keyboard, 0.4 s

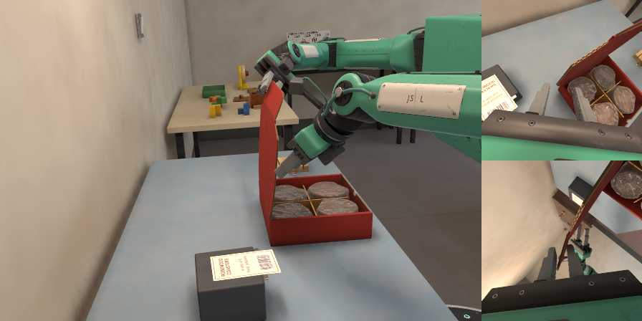R 57 185 1045, -27 27 -92, 66 75 3, 18. L 75 287 786, -52 70 49, 64 -6 76, 40. Base. Camera 492, -2 32 95, 100 6 0

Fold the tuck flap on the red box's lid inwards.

R> d5 f10 j16 z14 L> a3 r11 s18 e14 j4
